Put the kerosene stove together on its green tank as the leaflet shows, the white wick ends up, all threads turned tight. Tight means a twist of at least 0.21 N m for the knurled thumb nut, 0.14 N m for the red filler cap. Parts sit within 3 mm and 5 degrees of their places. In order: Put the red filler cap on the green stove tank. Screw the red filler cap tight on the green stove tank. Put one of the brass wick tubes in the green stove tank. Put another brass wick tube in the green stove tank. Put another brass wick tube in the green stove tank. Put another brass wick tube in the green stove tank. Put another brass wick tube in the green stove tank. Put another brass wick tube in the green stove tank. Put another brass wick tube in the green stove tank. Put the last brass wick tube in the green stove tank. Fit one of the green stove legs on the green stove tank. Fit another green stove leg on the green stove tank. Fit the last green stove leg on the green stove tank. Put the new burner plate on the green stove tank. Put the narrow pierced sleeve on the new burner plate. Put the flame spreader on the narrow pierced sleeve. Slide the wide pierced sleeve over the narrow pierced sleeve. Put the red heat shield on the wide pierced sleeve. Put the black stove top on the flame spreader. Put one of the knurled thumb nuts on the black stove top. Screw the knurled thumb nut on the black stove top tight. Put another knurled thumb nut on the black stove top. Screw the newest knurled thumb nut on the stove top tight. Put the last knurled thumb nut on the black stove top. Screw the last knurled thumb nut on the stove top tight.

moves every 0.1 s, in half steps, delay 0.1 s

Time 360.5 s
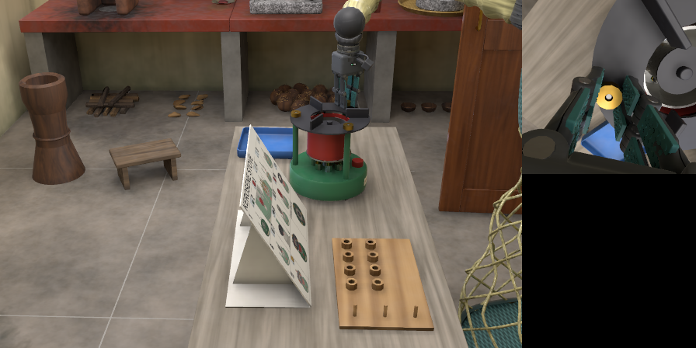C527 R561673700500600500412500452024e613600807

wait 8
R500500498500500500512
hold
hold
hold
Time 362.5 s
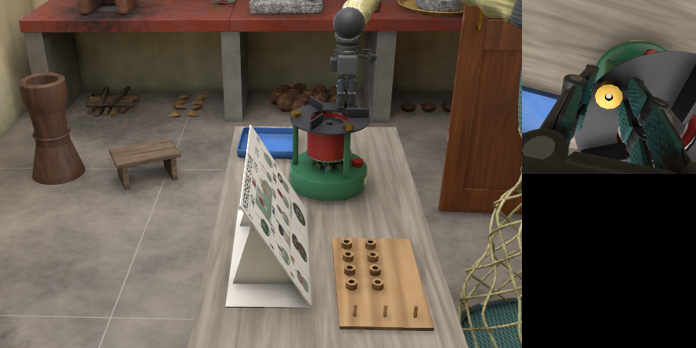C527 R561673700500600500502500400036e613599807

R500500498500398500500
R502500500500398500500
R500498500500398500500
R502500498500398500500e500502500
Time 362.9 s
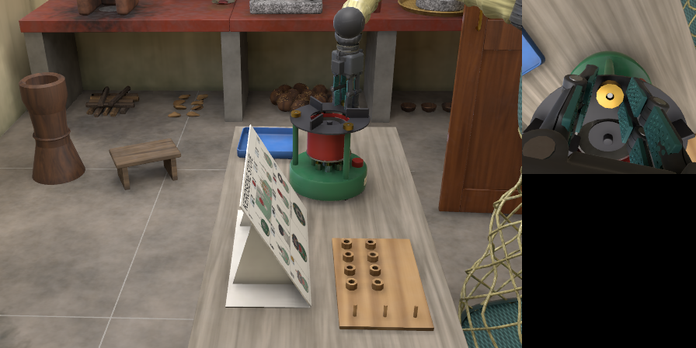C527 R561673700500600500571501430036e613599807

R502500498500398500500
R500500500500398500500
R500498500500398500500e500504500
R500498498500398500500
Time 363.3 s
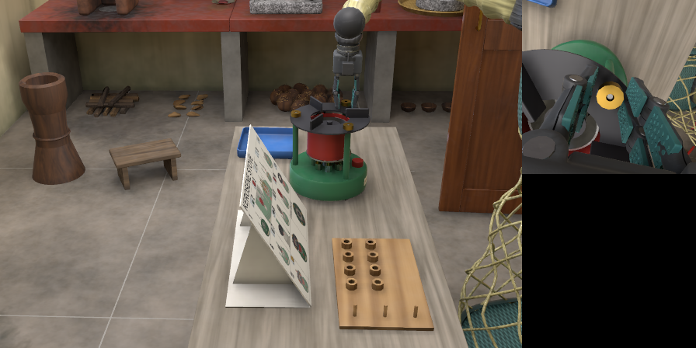C527 R560673700499600500600501501036e613599807

R502500498500398500500
R500500498500398500500
R500500500500398500500e500506500
R502500500500398500500
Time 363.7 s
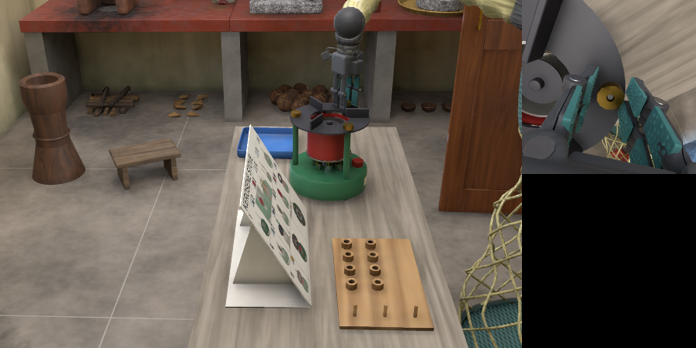C527 R560673700499600500570501571036e613599807

R502500500500398500500
R500498498502398500500
R500498498502400500500e498500498
R500498498500398500500
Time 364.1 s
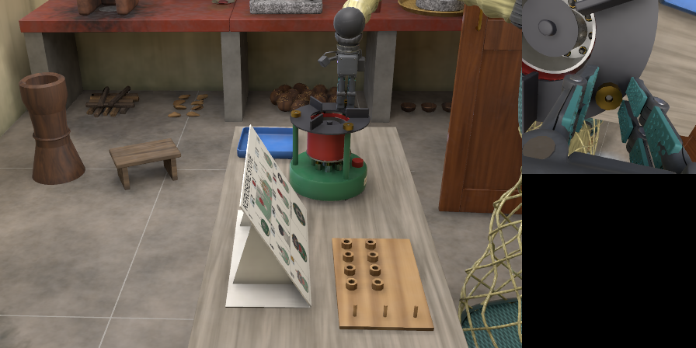C527 R560673700499600500500500600036e613599807

R502500500500398500500
R502500500500398500500e500504500
R500500498500406500500
R500500498500442500500
